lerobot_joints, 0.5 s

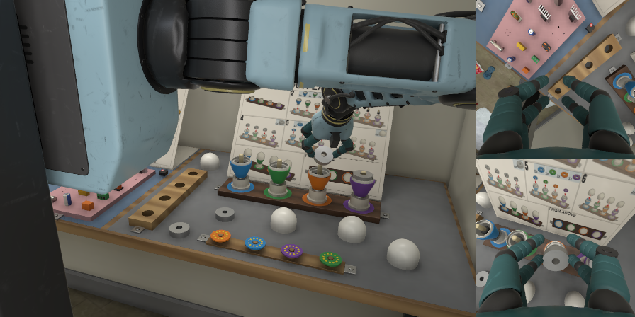R joints 81 80 -99 117 -124 37 -55, 532 -294 160, 63 21 -74, 31 -95 0, 32, tips 19 -24 131, 19 24 131, -19 27 131, -19 -27 132. L joints 89 50 -89 121 -91 90 26, 398 147 203, 1 0 -100, 70 -71 0, 19, tips 19 18 131, 19 -18 131, -19 -18 131, -19 18 131. Torso joints 740. Base. Camera -332 -390 469, 87 31 -38, 34 -94 1
{"right_j1.pos": 80.7, "right_j2.pos": 79.7, "right_j3.pos": -99.2, "right_j4.pos": 117.1, "right_j5.pos": -123.5, "right_j6.pos": 36.7, "right_j7.pos": -55.2, "right_grip.pos": 28, "right_thumb_x.pos": 18.6, "right_thumb_y.pos": -23.7, "right_thumb_z.pos": 130.9, "right_index_x.pos": 18.6, "right_index_y.pos": 24.1, "right_index_z.pos": 131.0, "right_middle_x.pos": -18.6, "right_middle_y.pos": 26.8, "right_middle_z.pos": 131.4, "right_ring_x.pos": -18.6, "right_ring_y.pos": -26.9, "right_ring_z.pos": 131.6, "left_j1.pos": 88.5, "left_j2.pos": 49.6, "left_j3.pos": -89.2, "left_j4.pos": 120.8, "left_j5.pos": -91.5, "left_j6.pos": 90.2, "left_j7.pos": 25.9, "left_grip.pos": 17, "left_thumb_x.pos": 18.6, "left_thumb_y.pos": 17.8, "left_thumb_z.pos": 131.4, "left_index_x.pos": 18.6, "left_index_y.pos": -17.8, "left_index_z.pos": 130.8, "left_middle_x.pos": -18.6, "left_middle_y.pos": -17.7, "left_middle_z.pos": 131.1, "left_ring_x.pos": -18.6, "left_ring_y.pos": 17.8, "left_ring_z.pos": 130.8, "t1.pos": 739.8, "forward.pos": 0.0, "left.pos": 0.0, "turn_left.pos": 0.0}

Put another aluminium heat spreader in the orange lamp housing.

{"right_j1.pos": 88.0, "right_j2.pos": 61.8, "right_j3.pos": -98.9, "right_j4.pos": 98.2, "right_j5.pos": -99.1, "right_j6.pos": 61.7, "right_j7.pos": -70.4, "right_grip.pos": 28, "right_thumb_x.pos": 18.6, "right_thumb_y.pos": -23.6, "right_thumb_z.pos": 130.7, "right_index_x.pos": 18.6, "right_index_y.pos": 24.3, "right_index_z.pos": 130.6, "right_middle_x.pos": -18.6, "right_middle_y.pos": -2.2, "right_middle_z.pos": 121.5, "right_ring_x.pos": -18.6, "right_ring_y.pos": 2.1, "right_ring_z.pos": 120.5, "left_j1.pos": 88.4, "left_j2.pos": 49.6, "left_j3.pos": -89.3, "left_j4.pos": 120.9, "left_j5.pos": -91.6, "left_j6.pos": 90.1, "left_j7.pos": 26.0, "left_grip.pos": 17, "left_thumb_x.pos": 18.6, "left_thumb_y.pos": 17.8, "left_thumb_z.pos": 131.4, "left_index_x.pos": 18.6, "left_index_y.pos": -17.6, "left_index_z.pos": 130.7, "left_middle_x.pos": -18.6, "left_middle_y.pos": -17.9, "left_middle_z.pos": 130.5, "left_ring_x.pos": -18.6, "left_ring_y.pos": 17.9, "left_ring_z.pos": 130.8, "t1.pos": 740.6, "forward.pos": 0.1, "left.pos": 0.1, "turn_left.pos": 0.0}
